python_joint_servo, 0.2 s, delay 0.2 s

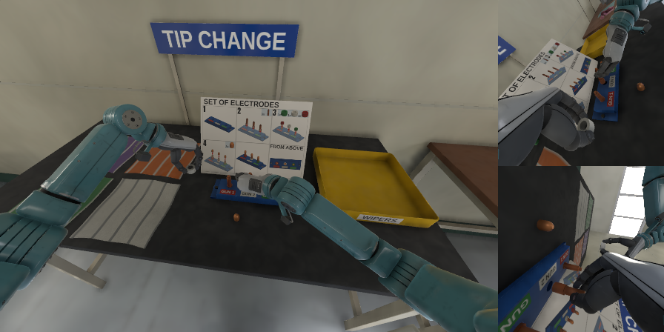R joints 29 27 -38 113 14 -47 -40, 562 -103 91, 81 -16 -57, 25 96 10, 8, tips 15 35 123, 21 57 125, 4 59 125. L joints 70 18 -44 70 68 -79 -30, 602 84 142, 0 0 -100, -43 91 0, 22, tips 15 -28 124, 21 -65 125, 4 -64 125. Torso joints 297. Base. Head -12 43. Camera 154 -17 537, 72 -15 -68, -20 -98 0
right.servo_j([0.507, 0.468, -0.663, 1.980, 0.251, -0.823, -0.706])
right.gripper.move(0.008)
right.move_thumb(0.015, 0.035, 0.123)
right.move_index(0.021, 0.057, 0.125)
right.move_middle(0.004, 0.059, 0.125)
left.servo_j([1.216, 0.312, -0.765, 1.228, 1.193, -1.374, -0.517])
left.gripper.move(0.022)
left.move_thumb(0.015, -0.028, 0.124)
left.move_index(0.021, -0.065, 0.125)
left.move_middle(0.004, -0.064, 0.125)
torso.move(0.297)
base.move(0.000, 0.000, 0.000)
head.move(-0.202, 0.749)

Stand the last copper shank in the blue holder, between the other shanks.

right.servo_j([0.559, 0.456, -0.677, 1.964, 0.300, -0.919, -0.703])
right.gripper.move(0.000)
right.move_thumb(0.016, 0.050, 0.118)
right.move_index(0.021, 0.050, 0.122)
right.move_middle(0.005, 0.052, 0.122)
left.gripper.move(0.006)
left.move_thumb(0.017, -0.040, 0.121)
left.move_index(0.020, -0.059, 0.124)
left.move_middle(0.005, -0.060, 0.124)
